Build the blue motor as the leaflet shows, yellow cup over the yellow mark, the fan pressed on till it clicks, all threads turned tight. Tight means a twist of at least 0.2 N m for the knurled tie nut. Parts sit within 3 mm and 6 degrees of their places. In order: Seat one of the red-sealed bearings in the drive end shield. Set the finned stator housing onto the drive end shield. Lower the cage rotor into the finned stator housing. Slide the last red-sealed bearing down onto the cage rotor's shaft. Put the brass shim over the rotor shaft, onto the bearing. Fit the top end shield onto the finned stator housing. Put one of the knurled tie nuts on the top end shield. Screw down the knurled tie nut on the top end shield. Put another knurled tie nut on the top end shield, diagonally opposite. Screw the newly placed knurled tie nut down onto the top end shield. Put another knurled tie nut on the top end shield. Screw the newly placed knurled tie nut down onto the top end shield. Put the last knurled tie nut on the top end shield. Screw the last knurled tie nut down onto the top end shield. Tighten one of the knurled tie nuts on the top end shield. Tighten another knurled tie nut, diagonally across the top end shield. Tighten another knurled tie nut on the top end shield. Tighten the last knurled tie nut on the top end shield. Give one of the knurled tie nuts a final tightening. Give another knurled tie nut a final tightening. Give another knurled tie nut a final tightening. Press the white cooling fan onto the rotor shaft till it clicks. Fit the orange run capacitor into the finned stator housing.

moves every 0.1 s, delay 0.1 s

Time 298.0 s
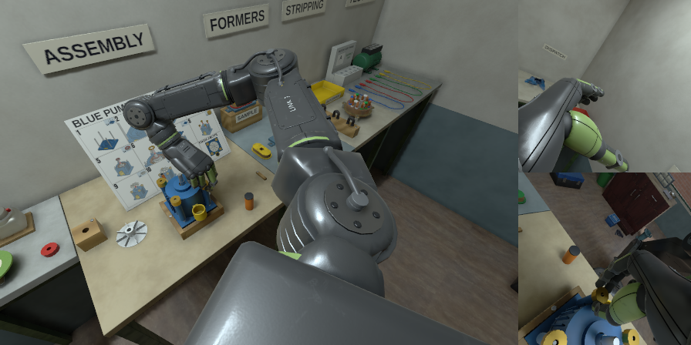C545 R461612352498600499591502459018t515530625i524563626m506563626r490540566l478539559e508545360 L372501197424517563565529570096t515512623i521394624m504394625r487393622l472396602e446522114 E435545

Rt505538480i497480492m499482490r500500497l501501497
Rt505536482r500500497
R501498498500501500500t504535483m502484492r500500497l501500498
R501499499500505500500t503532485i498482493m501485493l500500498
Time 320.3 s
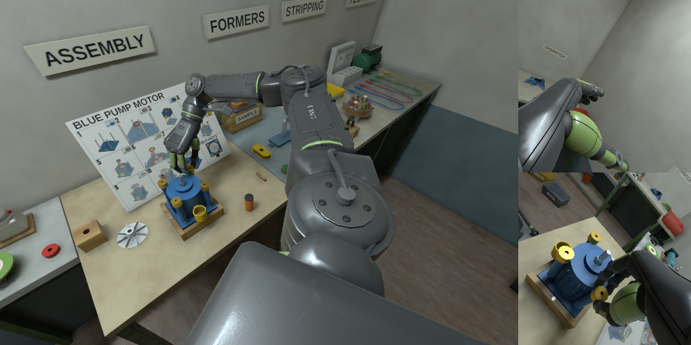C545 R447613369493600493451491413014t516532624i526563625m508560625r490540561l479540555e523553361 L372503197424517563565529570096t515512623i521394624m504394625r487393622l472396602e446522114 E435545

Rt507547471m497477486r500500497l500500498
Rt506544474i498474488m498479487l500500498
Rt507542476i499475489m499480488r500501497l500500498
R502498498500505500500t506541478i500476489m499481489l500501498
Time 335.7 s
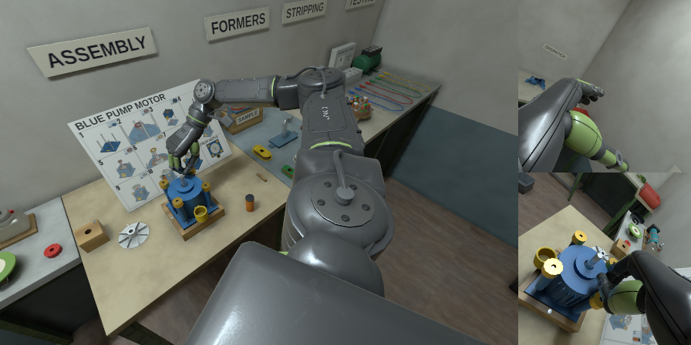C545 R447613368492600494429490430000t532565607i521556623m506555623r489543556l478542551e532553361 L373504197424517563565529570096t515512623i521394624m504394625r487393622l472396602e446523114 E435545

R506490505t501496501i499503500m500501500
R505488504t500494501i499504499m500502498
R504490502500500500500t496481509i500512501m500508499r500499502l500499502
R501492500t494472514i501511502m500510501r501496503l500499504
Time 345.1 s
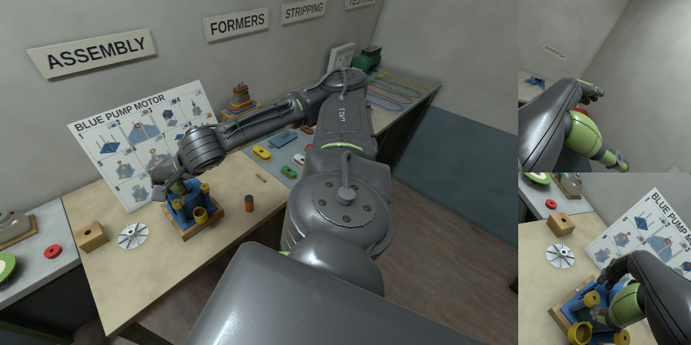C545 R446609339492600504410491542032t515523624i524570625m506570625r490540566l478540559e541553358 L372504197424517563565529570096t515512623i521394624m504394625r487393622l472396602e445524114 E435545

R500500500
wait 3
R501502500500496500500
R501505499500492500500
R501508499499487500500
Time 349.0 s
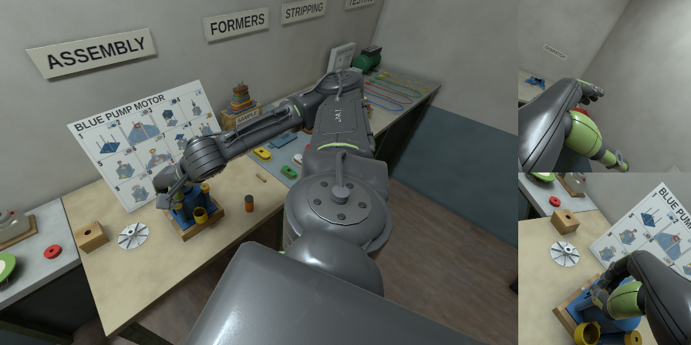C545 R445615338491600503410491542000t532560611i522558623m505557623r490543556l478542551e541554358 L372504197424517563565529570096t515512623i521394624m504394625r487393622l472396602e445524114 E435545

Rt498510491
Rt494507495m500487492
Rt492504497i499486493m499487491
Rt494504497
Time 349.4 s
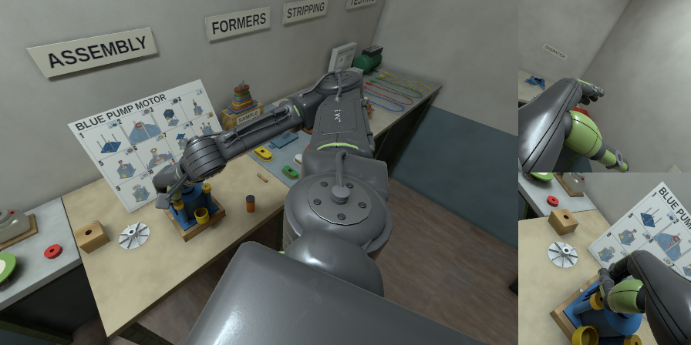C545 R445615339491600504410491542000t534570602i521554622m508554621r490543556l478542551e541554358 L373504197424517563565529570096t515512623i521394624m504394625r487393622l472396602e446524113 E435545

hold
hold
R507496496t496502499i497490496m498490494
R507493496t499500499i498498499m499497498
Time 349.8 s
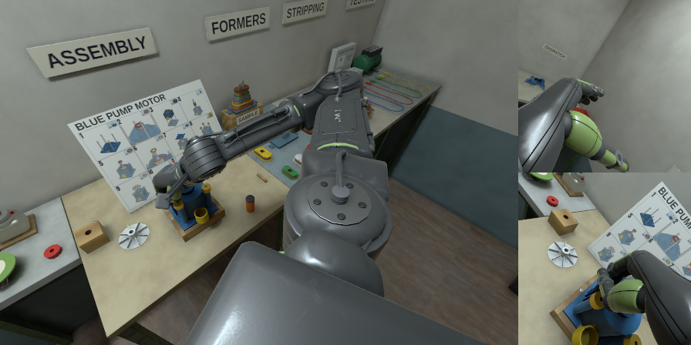C545 R445615338492600504410491542000t536570603i523554622m507555622r490543556l478542551e541554358 L373504197424517563565529570096t515512623i521394624m504394625r487393622l472396602e446524113 E435545

R507489496t501497500i499502500m500501500
R506486497501500500500t501495501i500503499m501502499
R504489497t500490504i500506500m501503499
R501492499t494473516i501513502m500510501r500500503l500499501
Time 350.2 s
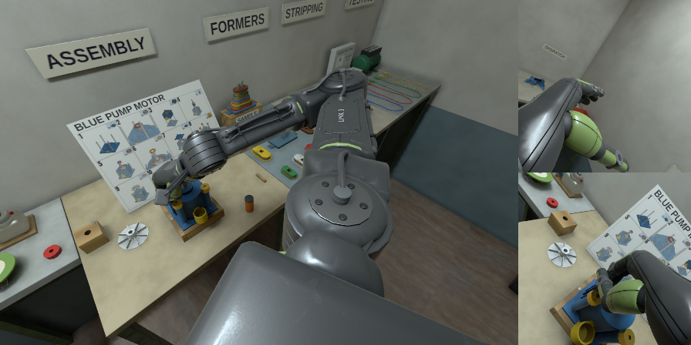C545 R446610338491600504410490542000t537566603i522559622m508558622r490543556l478542551e541553358 L373504197424516563565529570096t515512623i521394624m504394625r487393622l472396602e445524114 E435545

R499496500t488466519i501511503m500510503r500498506l501498505
Rt486469515i500508502m500508502r500496506l500498504
Rt486478508i500504501m499504501r500498505
Rt490488504m499502501r500501503l501499503
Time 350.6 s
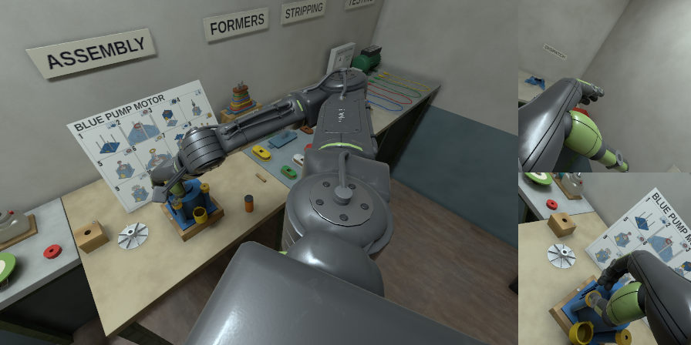C545 R446610338492600504410491542024t522530622i522570625m507569625r490540562l478539555e541553358 L372504197424517563565529570096t515512623i521394624m504394625r487393622l472396602e445524114 E435545

R501499500t494493502i501501500r500501503l501499503
Rt497497501r500500502
Rl500500502
Rt498499500i501499500r500499501
R500500500500499500500
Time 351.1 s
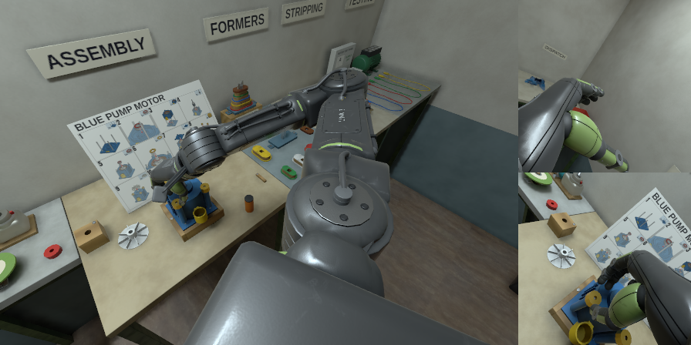C545 R446610338492600504410491542032t516523624i523571625m507570625r490541565l479538558e541553358 L372504197424516563565529570096t515512623i521394624m504394625r487393622l472396602e445524114 E435545

R500502500500496500500t499500500
R501504500500492500500
R501507500500487500500
R501510500500484500500
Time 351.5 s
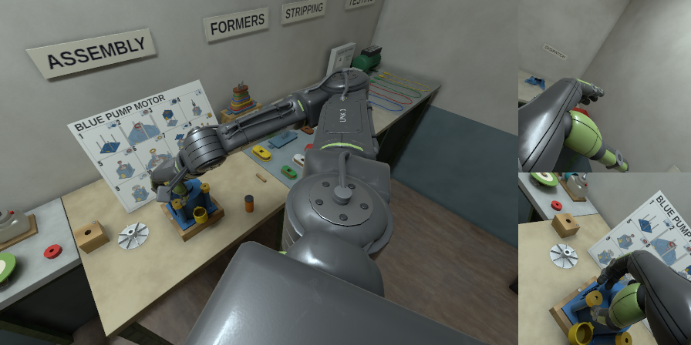C545 R446611338492600504407491536032t515523624i524570625m507570625r490540566l479539559e543553358 L372504197424517563565529570096t515512623i521394624m504394625r487393622l472396602e445524114 E435545

R501509500499486500500
R500506500499490500500
R500503499500494500500
R500500499
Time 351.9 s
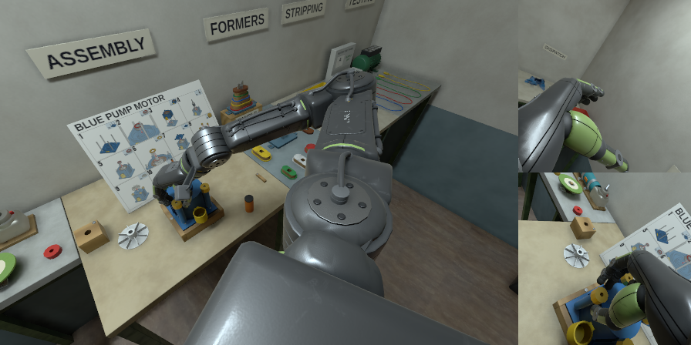C545 R446614338491600502402491517031t515523624i524570625m507570625r490540566l479539559e545554357 L372504197424516563565529570096t515512623i521394624m504394625r487393622l472396602e445524114 E435545

hold
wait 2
Rt500505500i500495500m500494500
Ri500496500m500497500
Rt501515496i499493498m499493497r500500499l500501499
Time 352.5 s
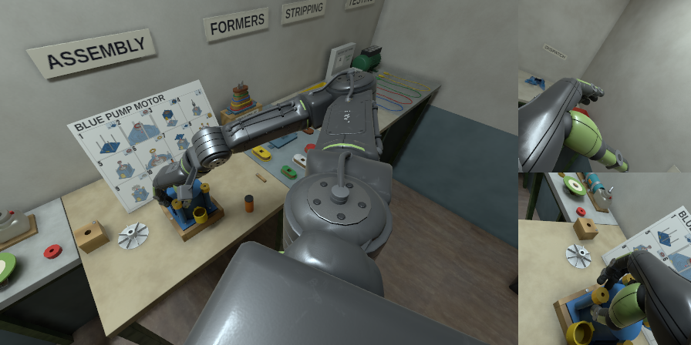C545 R446615338491600502402491515030t515524624i524569625m507569625r490540566l479539559e545554357 L372504197424516563565529570096t515512623i521394624m504394625r487393622l472396602e445524114 E435545

Rt500503500i500496500m500495500r500500501l500500501
Rt500498500
Rt501510498i499497500m500496499r500501500l501500500
Rt503532487i498487495m499487493r500500497l501501498
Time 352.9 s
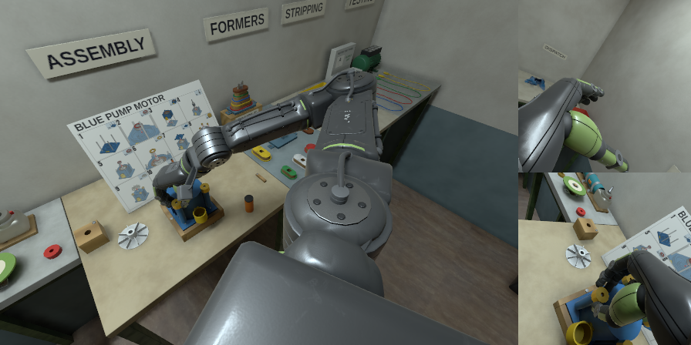C545 R445614338491600502402491515021t515528624i524564625m507563626r490540566l478539560e545554357 L372504197424516563565529570096t515512623i521394624m504394625r487393622l472396602e445524114 E435545

Rt504538483i497485494m499485492
Rm499485492r500500497l501500497
Rt504539480i497483493m499483491r500500497l500500498
Rt505541478i498480492m499481490r500500497l500500498
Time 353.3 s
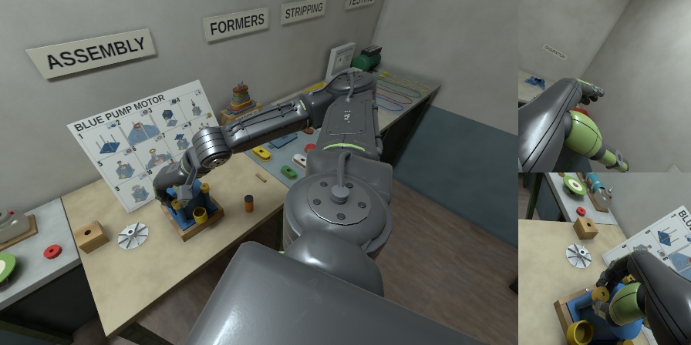C545 R446615338491600502402491516016t516532623i523563625m505562624r490540563l479539557e545554357 L372504197424516563565529570096t515512623i521394624m504394625r487393622l472396602e445524114 E435545

Rt506545473i498477490m500479488r500500497l500500498
Rt507548468i497475488m501478487r500500497l500501498
Rt507547469i494478489m502478487l500501498
R498499500500501500500t506546469r500501497l500501498
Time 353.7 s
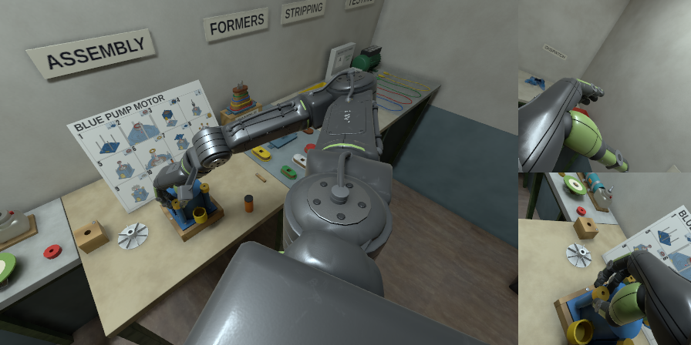C545 R446615338491600502402491515014t517534623i524562624m504562624r490540559l479540554e545554357 L372504197424516563565529570096t515512623i521394624m504394625r487393622l472396602e444524114 E435545

R499498500500508500500i499473487l500501498
R499498500500515500500
R499498500500518500500t506546469r499501499l500501498
R498498499500518501500i497474488
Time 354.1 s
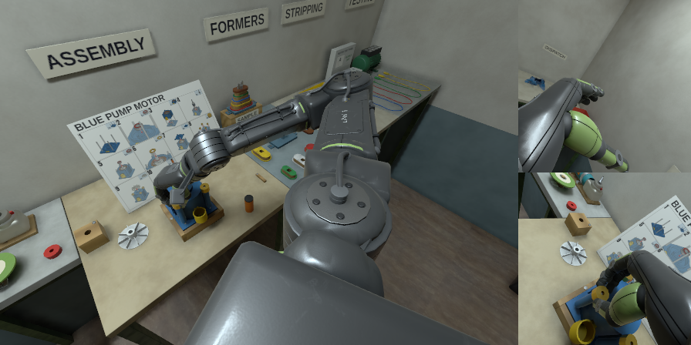C545 R446615338492600503405492529014t516533623i524563624m506562624r490541557l478541552e544554357 L372504197424516563565529570096t515512623i521394624m504394625r487393622l472396602e444524114 E435545

R498498500500511501500
R499498500500504500500i496475489r500501499
hold
hold
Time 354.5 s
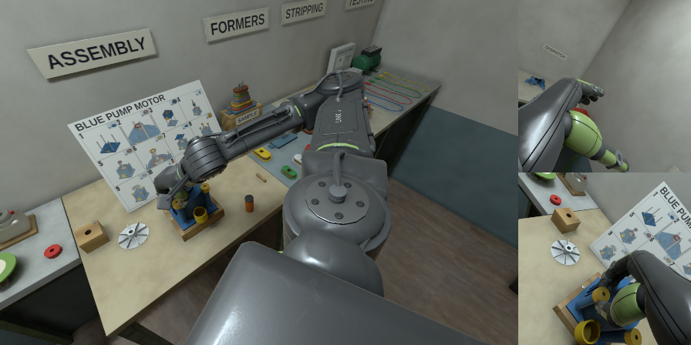C545 R446615338493600504409492542014t512533623i525562624m505562624r490542556l478542551e541554359 L372504197424516563565529570096t515512623i521394624m504394625r487393622l472396602e445524114 E435545

Rt515546470i493479490r500501500
Rt520544470i491483491m499476486
hold
Rt516544470i493482491
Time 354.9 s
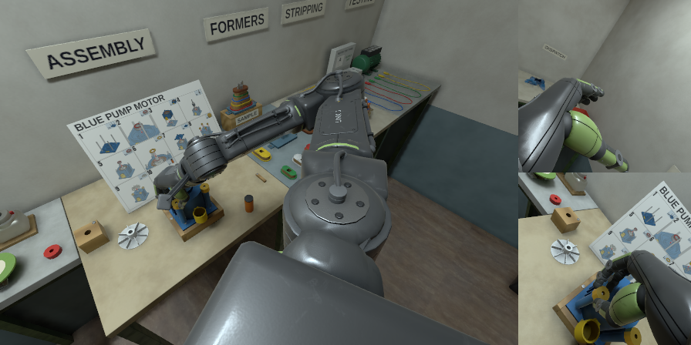C545 R446615338492600503409491541009t525538621i526559623m506563624r490543556l478542551e540554358 L372504197424516563565529570096t515512623i521394624m504394625r487393622l472396602e445524114 E435545

Rt503524479i496481490
Rt497513488i498484492m498484490
Rt492513488i496486493
Ri494488495m498484490
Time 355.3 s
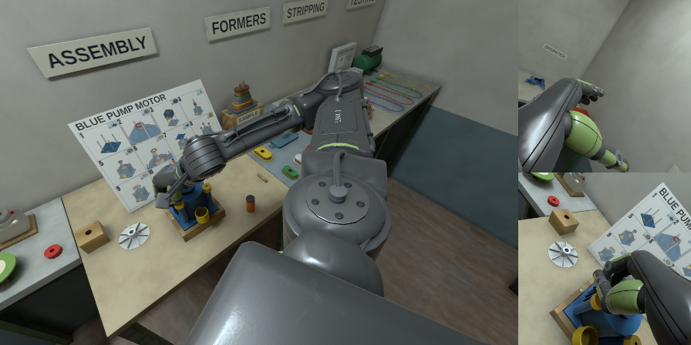C545 R445615338492600504410491542000t540564605i526552620m507555622r490543556l478542551e541554358 L373504197425517563565529570096t515512623i521394624m504394625r487393622l472396602e446524113 E435545

Rt489514488i494488494
hold
R506500498i495487493m499484489
hold
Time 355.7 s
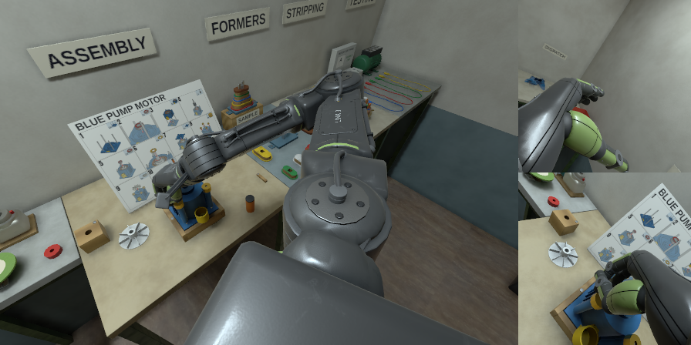C545 R445614339492600504410491542000t537565605i525553621m506555622r490543556l478542551e541554358 L373504197425517563565529570096t515512623i521394624m504394625r487393622l472396602e446524113 E435545

Rt495510491i496490495m499488492
R507497497t500502498i499497499m499496498
R507494497t503496501i502502500m499501501
R506491498500500500500t503493502i501503500m502504501
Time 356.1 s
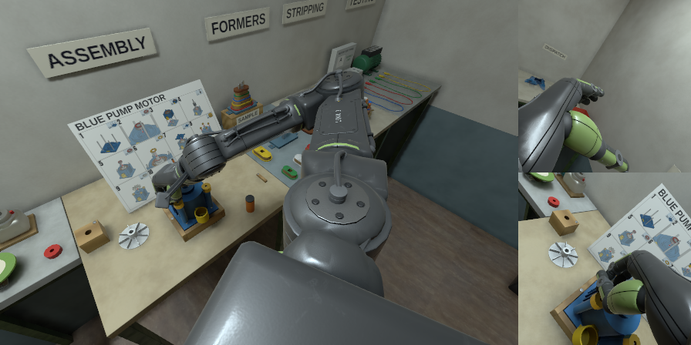C545 R445614339492600504410491542000t536566604i522555621m504556622r490543556l478542551e541554358 L373504197424517563565529570096t515512623i521394624m504394625r487393622l472396602e446524113 E435545

R504491499t502492502i501506500m501504500
R502491500t495476513i501513503m501510500r500498503l500498504
R500493500t487470516i501511503r500497504l500499503
Rt486472515i500508503m501508502r500498507l501498506
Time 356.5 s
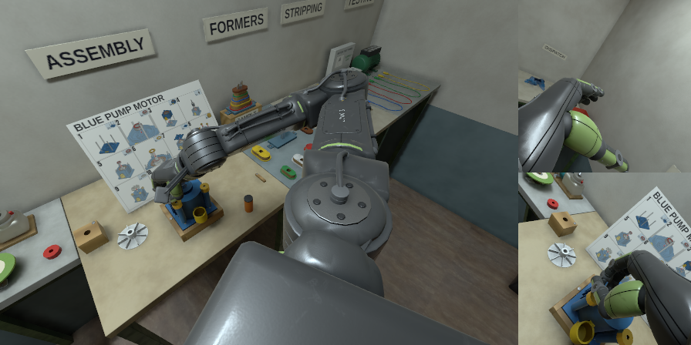C545 R446610339492600504409491541007t534545616i524567623m506567624r490541559l478540553e541553358 L372504197424516563565529570096t515512623i521394624m504394625r487393622l472396602e444524114 E435545

R500498499t489480508i499504501l501499503
Rt489489503i499502501r500500504l500500502
Rt491494502r500500502l500500502
R501499500t493497501r500500502l501499502
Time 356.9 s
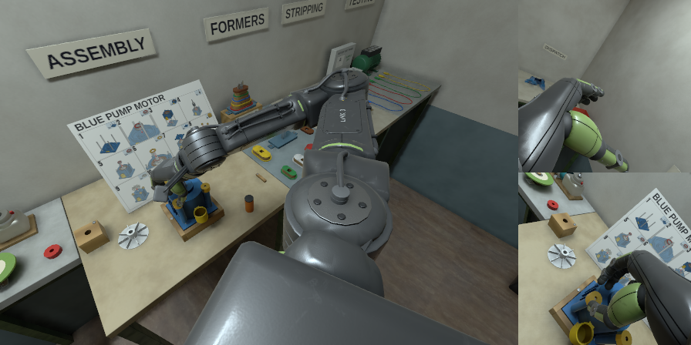C545 R446610338492600504409491541029t520526624i523570625m507570625r490540564l478540556e542553358 L372504197424517563565529570096t515512623i521394624m504394625r487393622l472396602e445524114 E435545

Rr500500502l501499503
hold
hold
R500491500500499500500
R500483500500497500500
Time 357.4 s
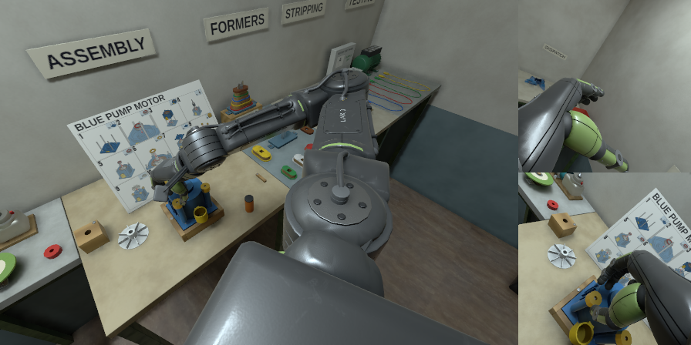C545 R446609338492600504409491541032t515523625i523570625m507570625r490540566l479539559e542553358 L372504197424516563565529570096t515512623i521394624m504394625r487393622l472396602e445524114 E435545

R499478502501490499500
R497478504501481498500
R495485506500472498500
R494493507500466498500
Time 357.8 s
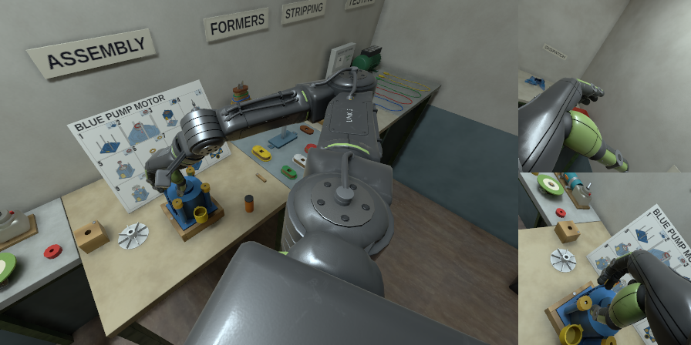C545 R445601339493600504404492527032t515523625i523570625m507570625r490540566l479539559e544552357 L372504197424516563565529570096t515512623i521394624m504394625r487393622l472396602e445524114 E435545

R493497509501464498500
R493499508500463498500
R493499507500462498500
R493499508500460499500e473497507 Le500500500
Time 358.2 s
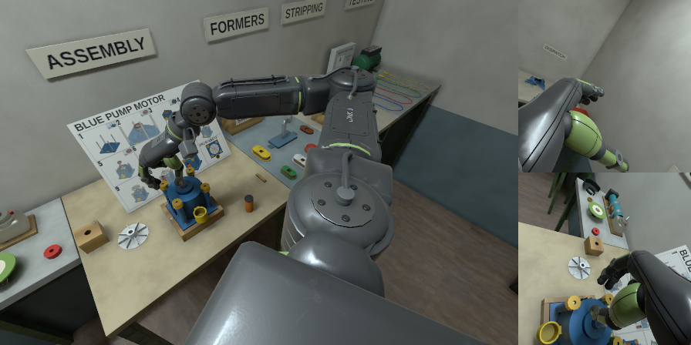C545 R442599343494600501403495476032t515523625i523570625m507570625r490540566l479539559e542552358 L372504197424516563565529570096t515512623i521394624m504394625r487393622l472396602e445524114 E435545

R493499508500458499500
R492498508500456499500
R492500508499454499500
R492500509499454500500
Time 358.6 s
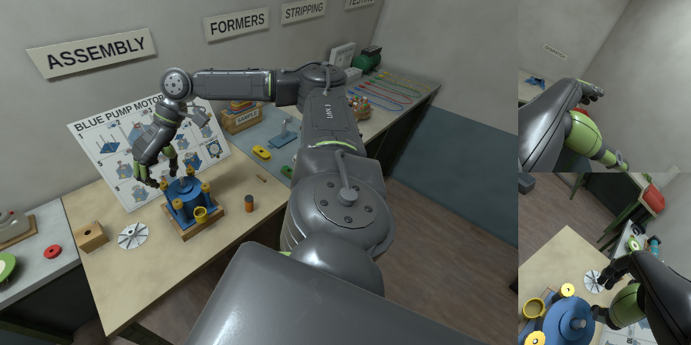C545 R439599346496600499435497424032t515523625i523570625m507570625r490540566l479539559e528551361 L372504197424516563565529570096t515512623i521394624m504394625r487393622l472396602e445524114 E435545

R492500509500454500500e445500499
R493499509500454500500e443498493
R493499509500454500500e444497488
R493501509499455499500e443500485
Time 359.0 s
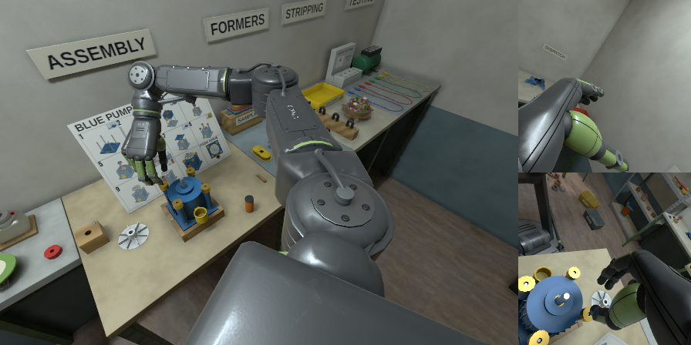C545 R435600350497600496499496400032t515523625i523570625m507570625r490540566l479539559e504552360 L372505197424517563565529570096t515512623i521394624m504394625r487393622l472396602e445524114 E435545

R493503509498457499500e448499481
R495513507498466499500e459498482 Le500499500
R498523506500477499500e471501487
R500528504500488499500e481506491
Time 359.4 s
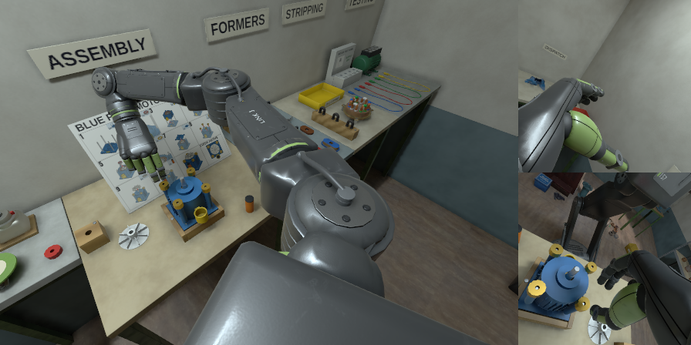C545 R432603353501600492556493417032t515523625i523570625m507570625r490540566l479539559e484551353 L373505197424517563565529570096t515512623i521394624m504394625r487393622l472396602e445524114 E435545

R501527501500495500500
R501520500501499500500
R501510500
R501504500
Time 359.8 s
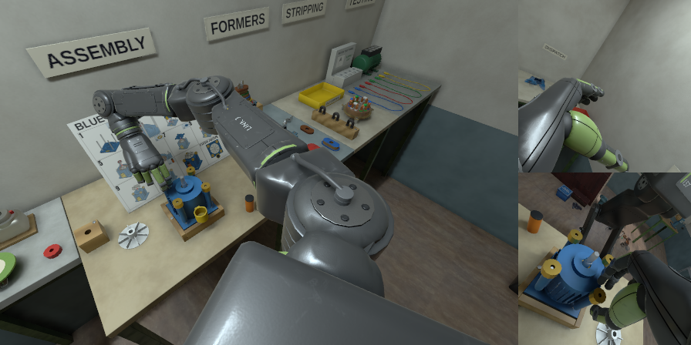C545 R431613354502600492565493424032t515523625i523570625m507570625r490540566l479539559e479554350 L373504197424516563565529570096t515512623i521394624m504394625r487393622l472396602e445524114 E435545

hold
hold
hold
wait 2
R502499500
